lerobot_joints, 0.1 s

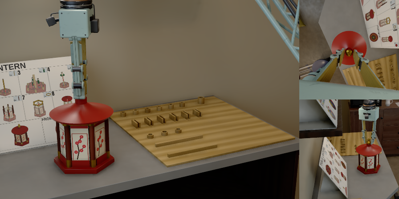R joints -29 35 78 0 67 -33, 782 424 243, 0 0 -100, 89 -46 0, 39. Torso joints 13. Camera -580 852 675, 86 -41 -31, -44 -90 0
{"j1.pos": -29.4, "j2.pos": 35.2, "j3.pos": 78.0, "j4.pos": 0.0, "j5.pos": 66.5, "j6.pos": -33.4, "grip.pos": 22, "t1.pos": 13.2}

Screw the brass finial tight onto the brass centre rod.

{"j1.pos": -29.4, "j2.pos": 35.2, "j3.pos": 77.9, "j4.pos": 0.0, "j5.pos": 66.6, "j6.pos": -54.5, "grip.pos": 22, "t1.pos": 13.2}
